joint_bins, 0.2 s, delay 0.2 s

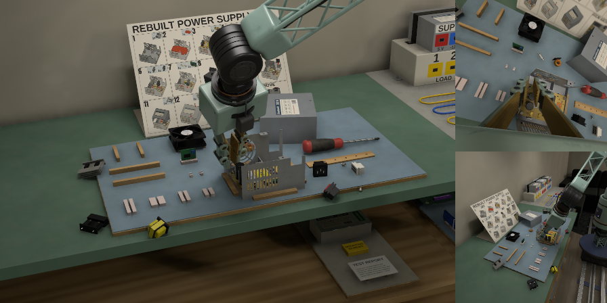R joints -46 57 67 -34 56 79, 839 620 67, 38 -27 -88, -27 -95 17, 13. Torso joints 66. Base. Camera -223 1558 816, 67 -59 -46, -67 -74 -3

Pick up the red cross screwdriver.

134 119 131 151 127 86 18 128 128 128 128
